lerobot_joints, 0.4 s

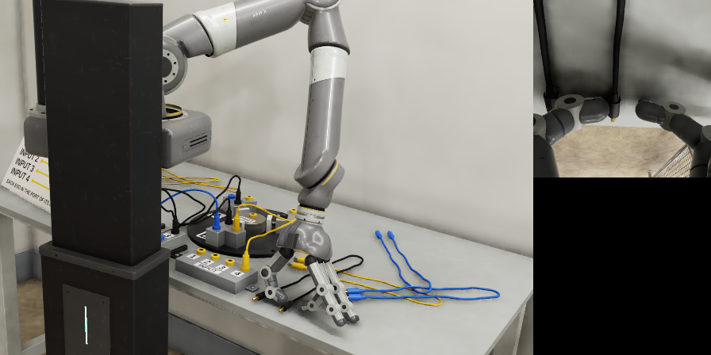R joints 39 63 -34 129 72 17 -41, 63 -338 8, -32 2 -95, -15 -99 3, 26, tips 0 -25 157, 30 123 159, 0 24 160, -30 122 159. Torso joints 881. Base. Camera -1023 -729 636, 88 38 -30, 41 -91 6
{"j1.pos": 39.5, "j2.pos": 63.1, "j3.pos": -33.9, "j4.pos": 129.2, "j5.pos": 71.6, "j6.pos": 17.2, "j7.pos": -41.5, "grip.pos": 17, "thumb_x.pos": 0.0, "thumb_y.pos": -25.5, "thumb_z.pos": 157.4, "index_x.pos": 30.3, "index_y.pos": 122.6, "index_z.pos": 158.9, "middle_x.pos": 0.0, "middle_y.pos": 23.9, "middle_z.pos": 159.9, "ring_x.pos": -30.3, "ring_y.pos": 122.3, "ring_z.pos": 159.2, "t1.pos": 881.5, "forward.pos": 0.0, "left.pos": 0.0, "turn_left.pos": 0.0}

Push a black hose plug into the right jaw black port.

{"j1.pos": 38.9, "j2.pos": 63.3, "j3.pos": -33.9, "j4.pos": 129.4, "j5.pos": 71.3, "j6.pos": 17.7, "j7.pos": -40.8, "grip.pos": 17, "thumb_x.pos": 0.0, "thumb_y.pos": -24.5, "thumb_z.pos": 157.8, "index_x.pos": 30.3, "index_y.pos": 127.6, "index_z.pos": 153.4, "middle_x.pos": 0.0, "middle_y.pos": 24.0, "middle_z.pos": 159.8, "ring_x.pos": -30.3, "ring_y.pos": 125.6, "ring_z.pos": 155.9, "t1.pos": 881.5, "forward.pos": 0.0, "left.pos": 0.0, "turn_left.pos": 0.0}
